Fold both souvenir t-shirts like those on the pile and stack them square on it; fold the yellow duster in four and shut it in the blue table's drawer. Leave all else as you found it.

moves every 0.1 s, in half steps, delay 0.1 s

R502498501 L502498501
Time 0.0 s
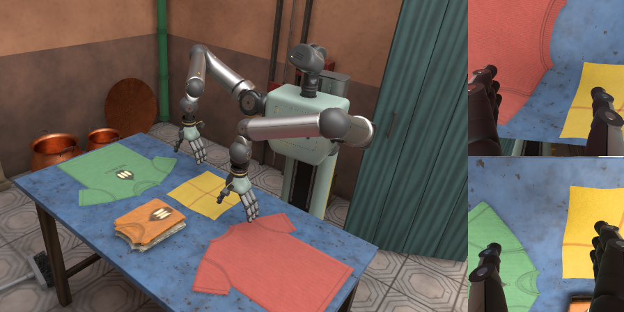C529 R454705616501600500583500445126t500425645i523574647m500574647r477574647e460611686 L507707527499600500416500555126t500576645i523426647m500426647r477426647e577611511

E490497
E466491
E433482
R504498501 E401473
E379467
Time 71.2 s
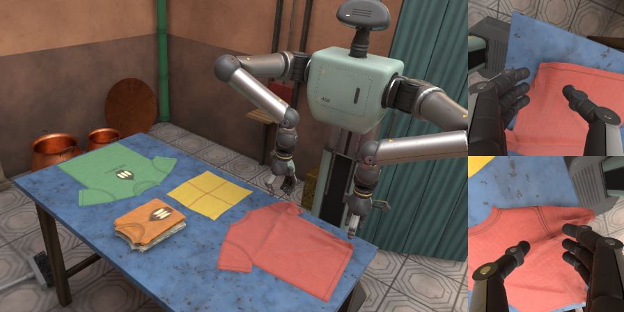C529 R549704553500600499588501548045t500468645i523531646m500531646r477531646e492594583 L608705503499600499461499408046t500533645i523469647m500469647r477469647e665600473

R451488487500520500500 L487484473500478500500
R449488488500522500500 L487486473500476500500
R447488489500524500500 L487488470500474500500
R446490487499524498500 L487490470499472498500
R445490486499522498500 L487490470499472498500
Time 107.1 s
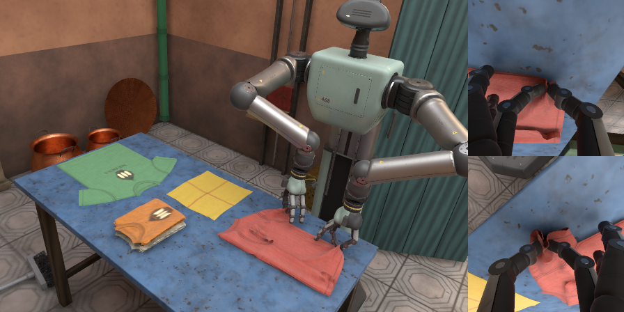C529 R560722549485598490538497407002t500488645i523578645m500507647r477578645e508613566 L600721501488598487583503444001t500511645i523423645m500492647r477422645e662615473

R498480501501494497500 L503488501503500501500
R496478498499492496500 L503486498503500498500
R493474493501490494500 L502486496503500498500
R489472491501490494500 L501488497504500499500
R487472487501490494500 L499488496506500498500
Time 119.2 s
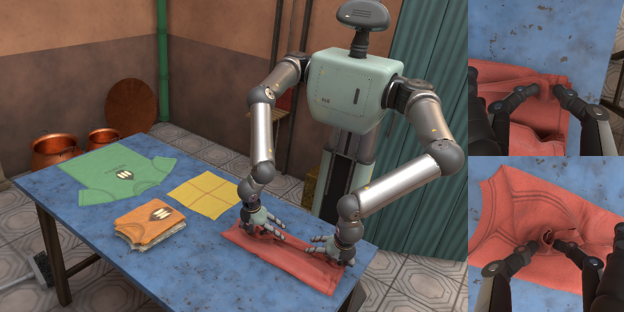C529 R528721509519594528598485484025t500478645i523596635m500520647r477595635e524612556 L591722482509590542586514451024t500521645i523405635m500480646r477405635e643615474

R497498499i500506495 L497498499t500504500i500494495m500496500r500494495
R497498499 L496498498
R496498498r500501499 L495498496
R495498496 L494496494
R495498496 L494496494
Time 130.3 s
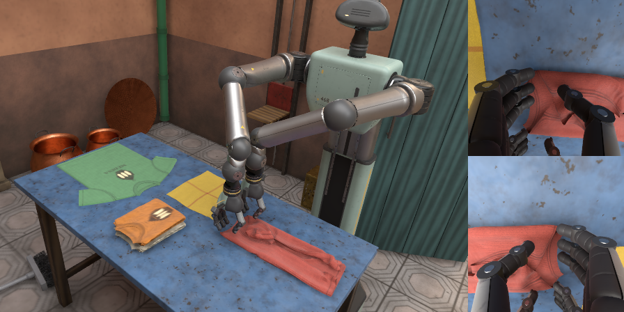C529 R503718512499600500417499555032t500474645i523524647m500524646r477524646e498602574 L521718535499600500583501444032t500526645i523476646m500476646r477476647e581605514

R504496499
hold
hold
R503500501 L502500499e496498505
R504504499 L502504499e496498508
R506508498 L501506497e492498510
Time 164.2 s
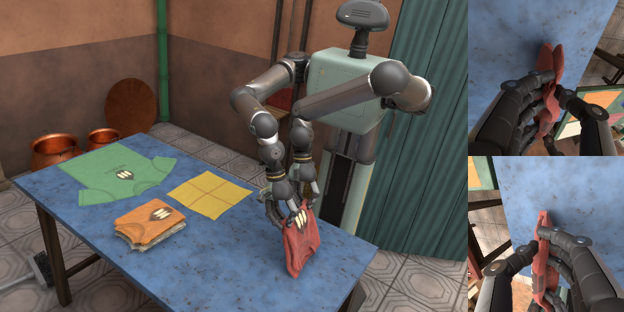C529 R545685480524595479423532555006t500483645i523497644m500506648r477501646e509617566 L562683505511595469581473448005t500517644i523503645m500494647r477500646e603570497

hold
R496480505498504497500e488486508 L498480501497504499500
R488462508496508493500e473474518 L494462502495506496500
R483456511496508493500e471470521 L491458504496506493500e490466528
R484462513496508493500e474472519 L491462504496508493500e488460537
R483466511496508493500e474474522 L494466502494508494500e489466534
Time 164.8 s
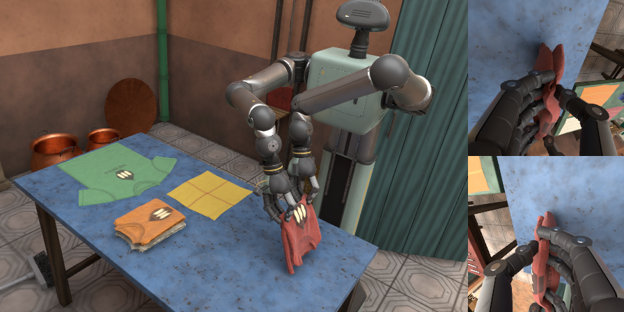C529 R542679481526593476427536558006t500483645i523497644m500506648r477501646e504613569 L561677505512594467578470445005t500517644i523503645m500494647r477500646e602565501

R483472511496510493500e475478524 L494472499494508494500e490480525
R482476509495514496500e473476525 L493476497497514495500
R481480508495520496500e474480526 L492478496497520495500
R478480507495522496500e477482530 L491482494495522496500
R476482511495522496500e475484528 L491484489494522499500
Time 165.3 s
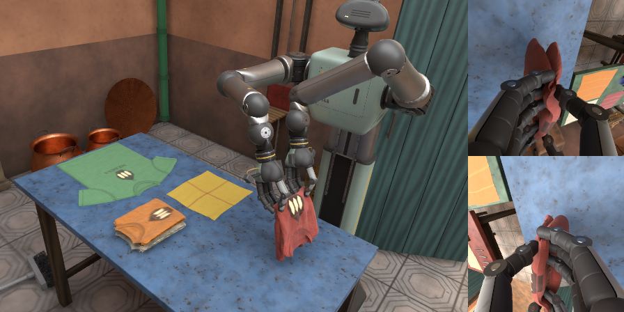C529 R537672483527591468436542565006t500483645i523497644m500506648r477501646e496606577 L559670504513591461570464438005t500517644i523503645m500494647r477500646e601558507

R473484510495524496500e478492524 L490484488496522498500
R474486508498524497500 L490486488496522498500
R474488508496522498500 L487488484496522498500
R474490508495522496500 L489490483496522498500
R474488508495524496500 L487488484496522498500
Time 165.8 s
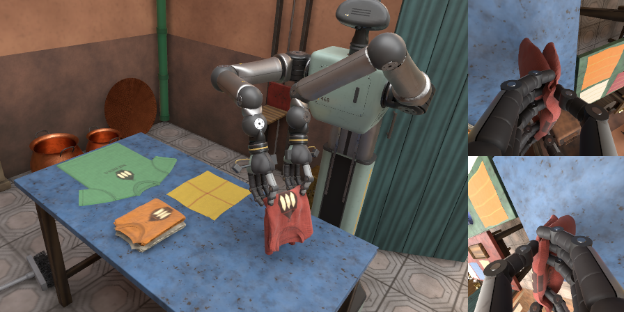C529 R529668485522589459453546575006t500483645i523497644m500506648r477501646e491604585 L555666501506589456554460426005t500517644i523503645m500494647r477500646e602554509

R477488508496522498500 L488490486496522498500
R479492509496522498500 L488490486494522499500e506506494
R479494509496524498500 L487492484494522499500
R480492506494524499500 L487494484496524498500
R480490506496524501500 L487492484496524501500
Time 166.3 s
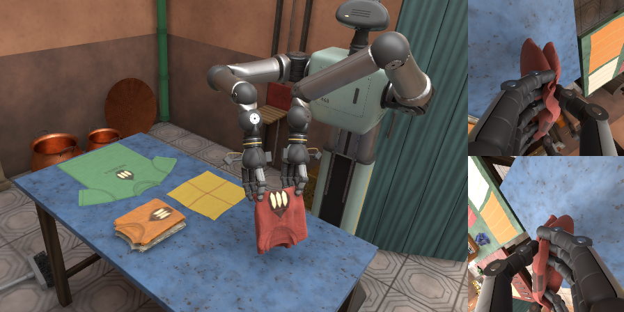C529 R522666487514586452472550582006t500483645i523497644m500506648r477501646e487606591 L551664496498587451537455418005t500517644i523503645m500494647r477500646e604554508

R481494508497524499500 L489492483496524501500
R483494507497524499500 L490492481496522501500
R483494507496524501500 L487494480496522501500
R483494507496524501500 L485496481497522499500
R486496507494522499500 L486496483497522499500e514508481
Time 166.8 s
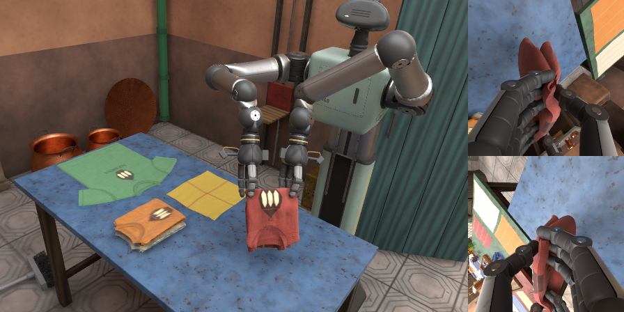C529 R516664488503584446491554584006t500483645i523497644m500506648r477501646e485607595 L546662491487585449518452414005t500517644i523503645m500494647r477500646e607552507

R486496507494522499500 L486496483496522501500e515510478
R488496508497522499500 L487498484496522501500e516516473
R490496507497522499500 L489496483496522501500t500489496e519522466
R494498506496522501500 L489498483497520499500e519518471
R496500508497522502500 L489498483497522502500
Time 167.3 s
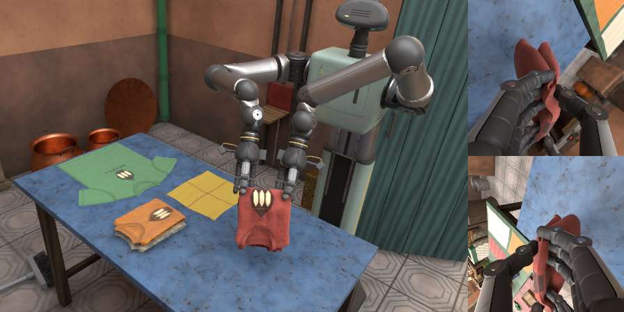C529 R511664489492582444509557582006t500483645i523497644m500506648r477501646e484607596 L541662486477584450500449414005t500516644i523503645m500494647r477500646e611555500

R496498508498522501500 L488498486497522502500m500509496e521516474
R494496506496522501500 L490498488497522502500e524526467
R494498506496522501500 L488500486497520502500e523524470
R497500507498522501500e508484483 L487500484497520502500
R499498506498520501500e505468482 L488498486497520502500
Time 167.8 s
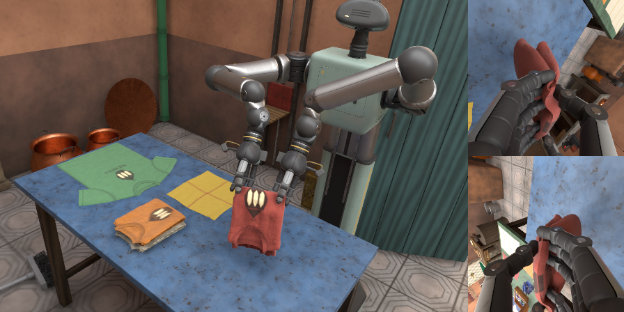C529 R509664491479580444525560576006t500483645i523497644m500506648r477501646e485607595 L537662481467582453483446417005t500516644i523503645m500493647r477500646e618560493

R499498506497518502500e506468484 L490498488497518502500
R497500507497518502500e508472483 L491498489498518501500
R497498507497518502500 L491496489497518502500e522520478
R498496504498518501500e511484483 L491496489497516502500t500489496e520528475
R499498503498516501500e512482482 L491500489498514501500e517524479
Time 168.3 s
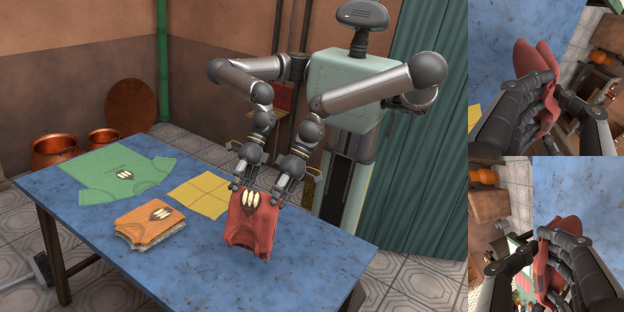C529 R507664492468578446537562569006t500483645i523497644m500506648r477501646e487600591 L534662478458580458470443423005t500516644i523503645m500493647r477500646e623562489

R499500503498514501500 L492500488498514501500
R499498506498514501500e512482482 L492498491498514501500r500505498
R500498507498514501500 L493498493498512501500
R501498504497512499500e510486486 L494498494498510501500
L498498497498506501500
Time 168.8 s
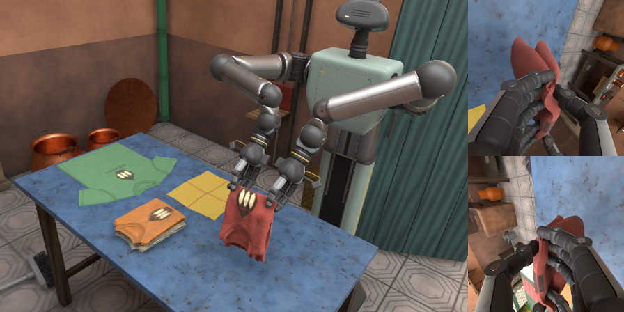C529 R506664493460577450545564562005t500483645i523497644m500506648r477501646e490595586 L531662474452579462461442429005t500515644i523503645m500493647r477500646e627565485

hold
hold
hold
hold
hold
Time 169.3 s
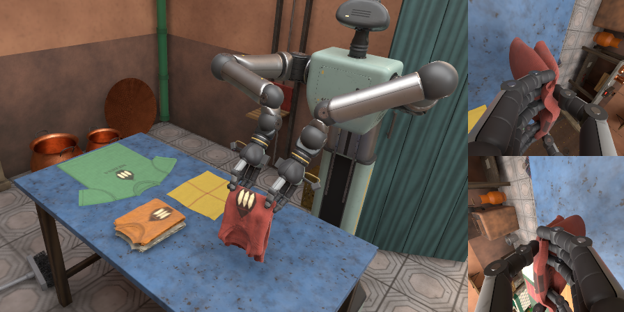C529 R506664493459577451547564561005t500483645i523497644m500506648r477501646e491594585 L530662474451579463459441430005t500515644i523503645m500493647r477500646e628566485

hold
R503498501
hold
hold
R502498503m500489496
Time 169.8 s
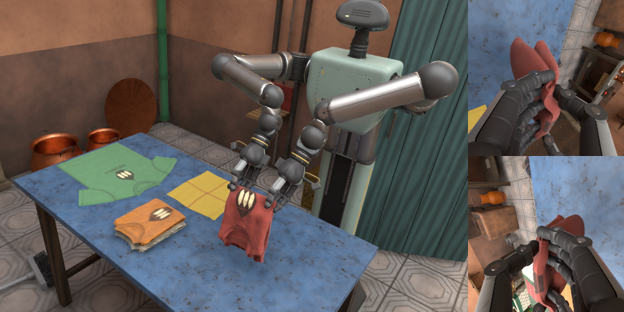C529 R506664493459577451547564561006t500483645i523497644m500506648r477501646e491594585 L530662474451579463459441430005t500515644i523503645m500493647r477500646e628566485

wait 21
B500499500
B500493500
B501484500
B502473500
B503463500
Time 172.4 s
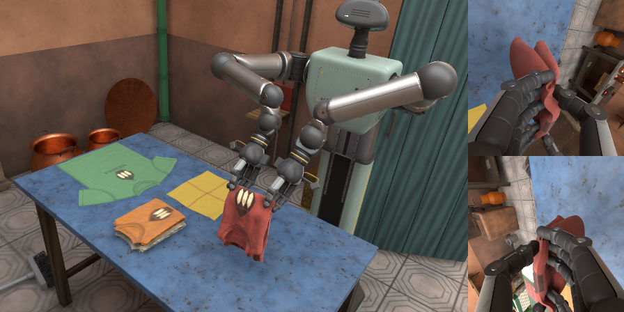C529 R505664494459577451547564561006t500483645i523497644m500506648r477501646e488594587 L529662475450579463459441430005t500515644i523503645m500493647r477500646e625566487

B504454500
B505447500
B505442500
B505437500
B505434500
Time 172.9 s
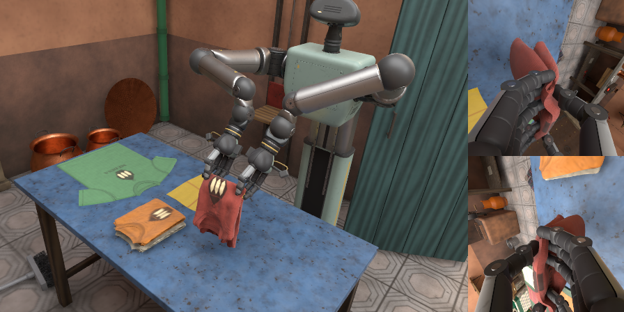C529 R482664509459577451547564561006t500483645i523497644m500506648r477501646e467594601 L506662490451579463459441430005t500515644i523503645m500493647r477500646e604566501

B506434500
B506435500
B505436500
B505441500
B505446500
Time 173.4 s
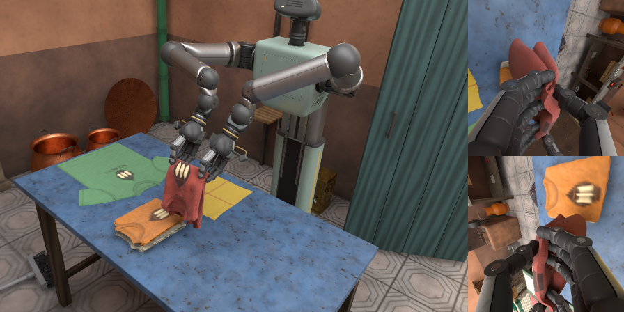C529 R452664529459577451547564561006t500483645i523497644m500506648r477501646e437594622 L476662510451579463459441430005t500515644i523503645m500493647r477500646e574566522

B504452500
B503459500
B502469500
B502478500
B501489500
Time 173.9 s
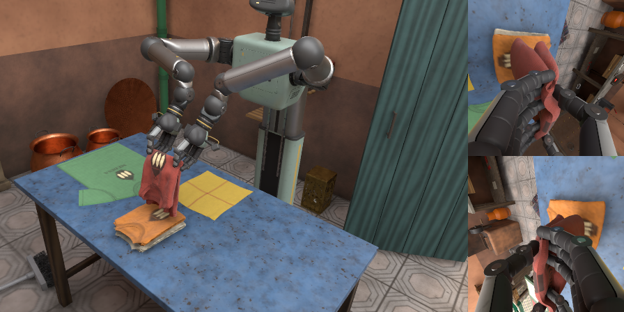C529 R431664543460577450547564561006t500483645i523497644m500506648r477501646e416594635 L455662525451579463459441430005t500515644i523503645m500493647r477500646e553566535

hold
hold
hold
hold
hold
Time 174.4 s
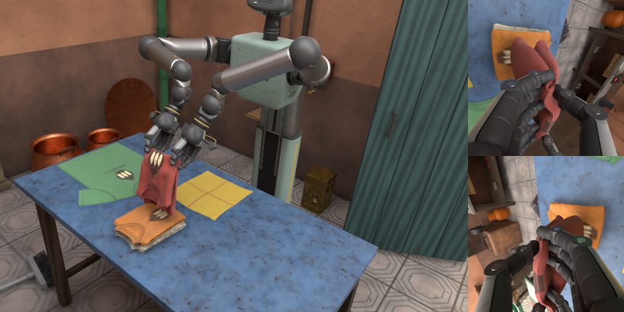C529 R430664544459577451547564561006t500483645i523497644m500506648r477501646e414594637 L454662525451579463459441430005t500515644i523503645m500493647r477500646e551566537

hold
hold
hold
hold
hold
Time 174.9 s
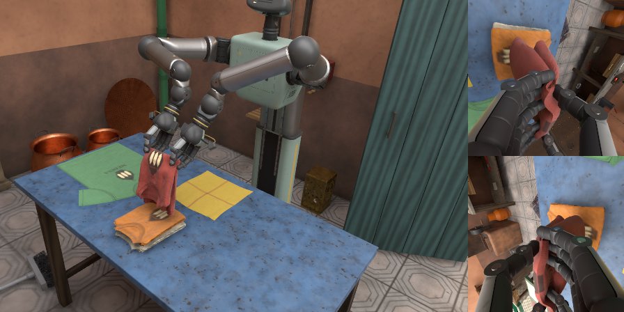C529 R429664545459577451547564561006t500483645i523497644m500506648r477501646e414594637 L453662526451579463459441430005t500515644i523503645m500493647r477500646e551566537

hold
hold
hold
R498496497 L497496495
R493496490e506486494 L492496488
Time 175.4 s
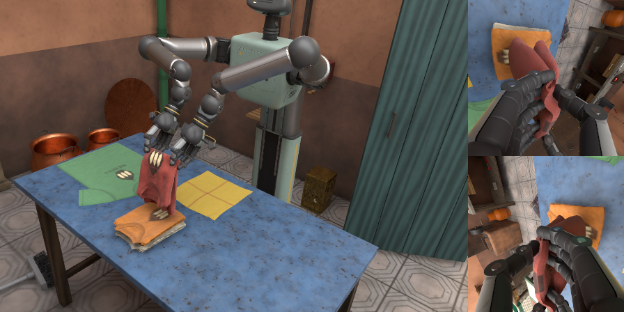C529 R429664545459577451547564561006t500483645i523497644m500506648r477501646e414594637 L453662526451579463459441430005t500515644i523503645m500493647r477500646e551566537

R490496485e507480493 L490496485
R486494483e506488494 L489496483
R485494481e504498495 L485496481
R484494479e504500495 L484496479
R483494478498500501500 L483496478498500501500
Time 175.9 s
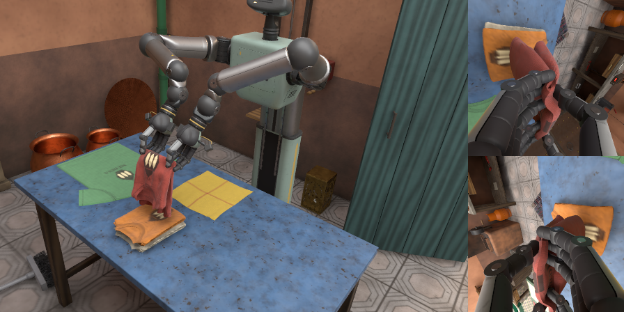C529 R426663540459577451547564561006t500483645i523497644m500506648r477501646e415590636 L450661521451579463459441430005t500515644i523503645m500493647r477500646e549567537

R482494476 L482496476
R481496474 L481496474e488522496
R480496473 L478496474e489532490
R480496473 L480498473
R480496473 L481498472
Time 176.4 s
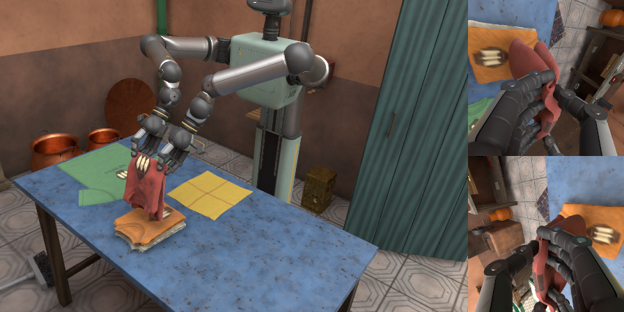C529 R420662532459577451547564560006t500483645i523497644m500506648r477501646e417591633 L444661514451578462459441430005t500515644i523503645m500493647r477500646e547571536

R480496473498500501500e509516485 L480496473
R478496474 L478498474498500501500
R478498474 L478498474
R480498473498500501500 L479498475
R481498474 L482500476498500501500
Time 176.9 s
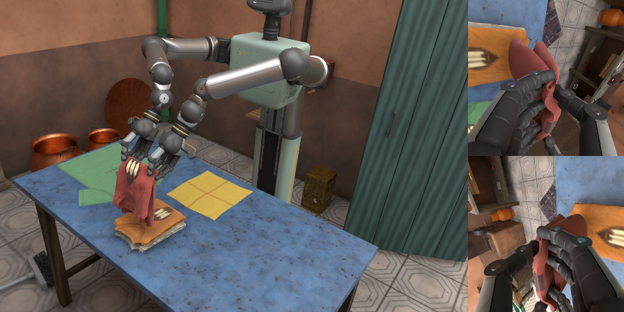C529 R414662524459576450547565560006t500483645i523497644m500506648r477501646e419593630 L438661505450578462459440431005t500515644i523503645m500493647r477500646e543574536

R481500479498500501500 L483502478
R483500478 L483500478498500501500
R482500480498500501500 L484502479
R485500484 L485502481498500501500
R487500484498500501500 L486500483
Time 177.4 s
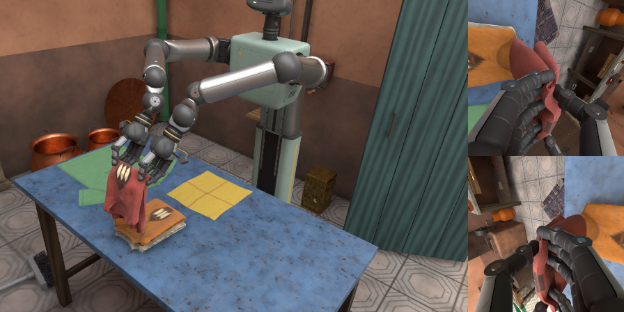C529 R408663517458576450546565560006t500483645i523497644m500506648r477501646e422594626 L432661498450578461460440431005t500515644i523503645m500493647r477500646e538578537

R488500486 L490500488e484526501
R491500489 L492502491e487528499
R497500495498500501500 L497500495
hold
hold
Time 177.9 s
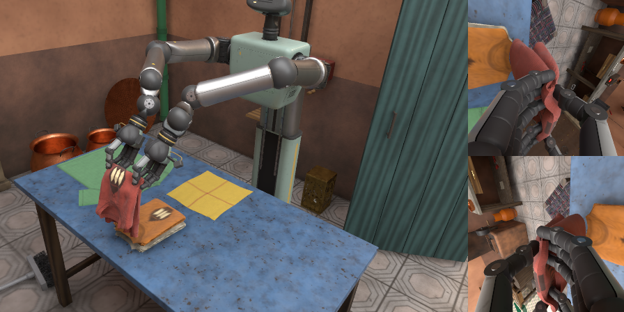C529 R405664513458575449546566559006t500483645i523497644m500506648r477501646e424595624 L429662494450577461460439432005t500515644i523503645m500493647r477500646e536582538

hold
hold
hold
L503498501
L503498501
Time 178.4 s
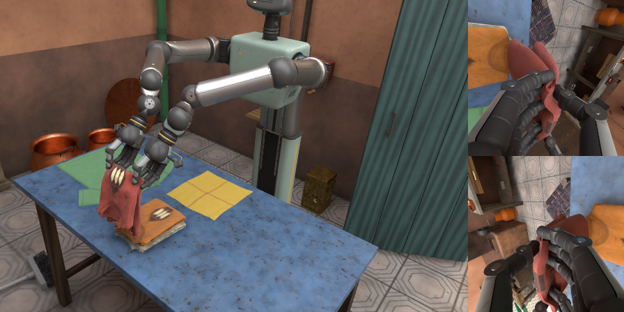C529 R405664514457575449546566559006t500483645i523497644m500506648r477501646e424595624 L429662495450577461460439432005t500515644i523503645m500493647r477500646e536582538

hold
hold
hold
hold
hold
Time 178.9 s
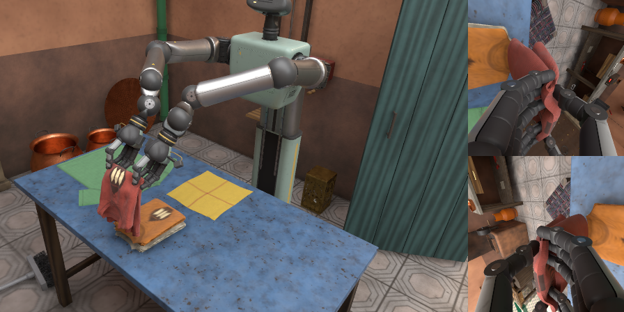C529 R405664513457575449546566559006t500483645i523497644m500506648r477501646e424595624 L429662494450577461460439432005t500515644i523503645m500493647r477500646e536582538

hold
hold
hold
R503502505 L503504505
R505510508 L507510507
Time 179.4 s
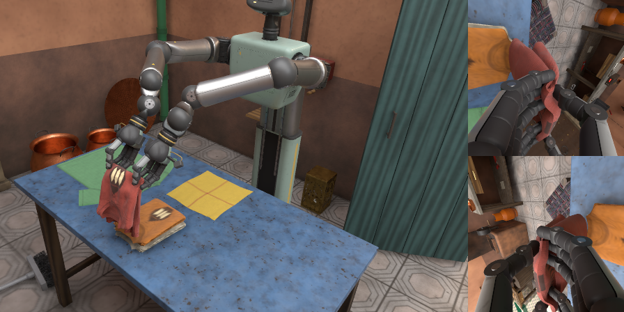C529 R405664513457575449546566559006t500483645i523497644m500506648r477501646e424595624 L429662494450577461460439432005t500515644i523503645m500493647r477500646e536582538

R507516510502500499500 L508514509502500499500
R507516510 L508514509
R509516511501500497500 L508516509
R510518512 L509518511502500499500
R509518513503500498500 L512520514503502498500
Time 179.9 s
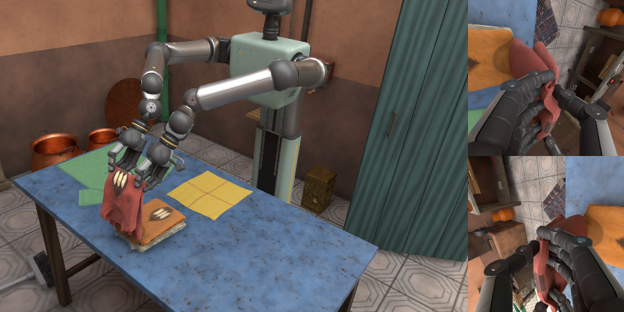C529 R407668515458576450547565560006t500483645i523497644m500506648r477501646e423597625 L431666496450578461460440431005t500515644i523503645m500493647r477500646e537584537

R509520513 L512520514503502498500
R512520514505500497500 L512520514505500497500
R513520516505502497500 L513520516505500497500
R513518516504502495500 L513518516504502495500
R514520517504500495500 L513520516504502495500
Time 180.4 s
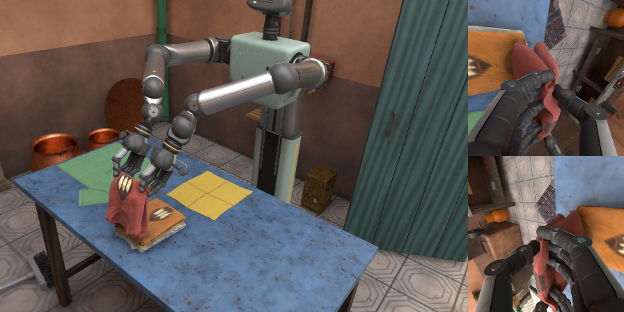C529 R409674518460579453548562562006t500483645i523497644m500506648r477501646e423599625 L433672499452580465458444429005t500515644i523503645m500493647r477500646e537586536

R511518517505500497500 L511518517505502497500
R510520515505500497500 L513520516505502497500
R512520514505500497500 L513518513505500497500
R512520514505500497500 L513520513504500495500
R512518514504500495500 L512518514504502495500
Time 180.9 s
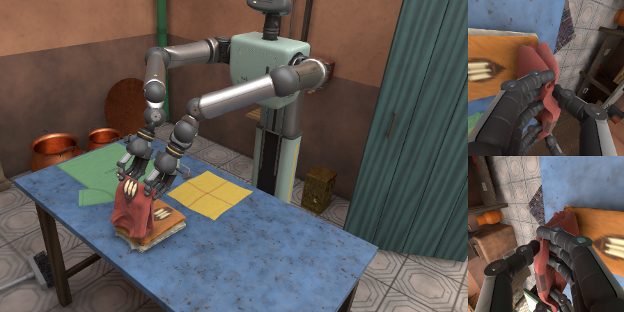C529 R412680522463582457551557565006t500484645i523497644m500506648r477501646e422602625 L436678503455584469455449427005t500515644i523503645m500493648r477500646e538588535

R510516515504500495500 L510516515505502497500
R509514513505500497500 L510514512505502497500
R510514512505500497500 L510514512505500497500
R509514511505500497500 L509514511503500498500
R507512510 L508512509503502498500
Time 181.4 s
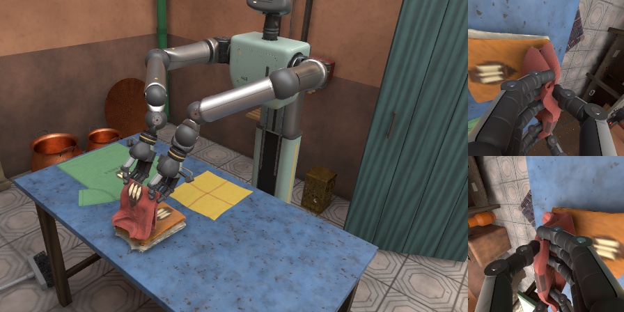C529 R415685525466585460553552567006t500484644i523497644m500507648r477501646e422604625 L439683506457587474452454426005t500515644i523503645m500493648r477500646e538590535

R505508508502500496500 L507508507
R505506508 L505506508503500498500
hold
R501500504 L502500503
hold
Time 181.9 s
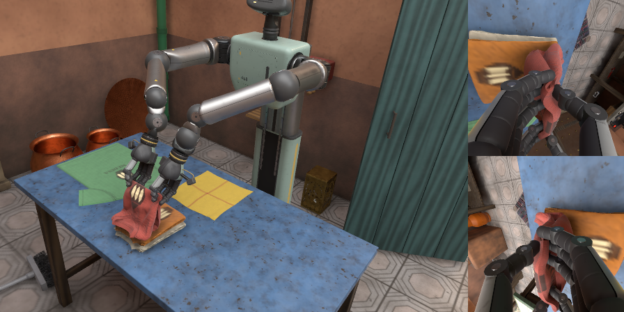C529 R416688527468587462554549568006t500484644i523497644m500507648r477501646e422605625 L440686508459588476451457425005t500515644i523503645m500493648r477500646e538591534

hold
hold
R505502504502500499500 L503502505
R507508507503500498500 L507506507501500497500
R508512509503502498500 L508510509502502496500
R509514511503502498500 L509512511503502498500
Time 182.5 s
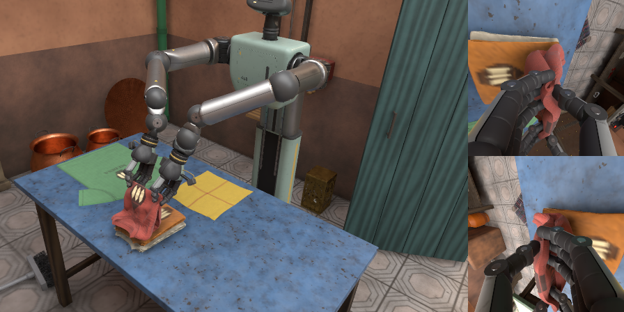C529 R417689528469588463554548569006t500484644i523497644m500507648r477501646e423605625 L441687508460588476450457425005t500515644i523503645m500493648r477500646e538591534

R509514511503500498500 L512514511505500497500
R512516511505500497500 L512516511505500497500
R513518513505500497500 L510518512505502497500
R512518514504500495500 L513520513504502495500
R513520516506500494500 L514520515504502495500e491510504
